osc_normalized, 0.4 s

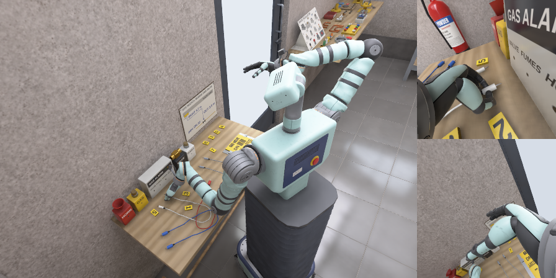R 309 -53 591, 23 95 -23, 95 -27 -16, 81, tips 13 -10 103, 18 89 104, 3 90 105. L 388 464 3, 35 25 -91, 58 -82 0, 1, tips 15 -28 89, 16 -47 91, 5 -37 58. Base. Camera -518 622 1186, 66 -33 -67, -54 -83 -11

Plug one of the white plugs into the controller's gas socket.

[0.002, 0.002, 0.000, 0.000, 0.000, 0.000, -1.00, 0.000, 0.000, 0.000, 0.000, 0.000, 0.000, 0.000, 0.000, 0.000, 0.022, -0.119, 0.419, -0.079, -0.011, -0.134, 1.00, 0.004, 0.021, 0.013, -0.002, -0.015, 0.013, 0.000, 0.000, -0.019, 0.000, 0.000, 0.000]
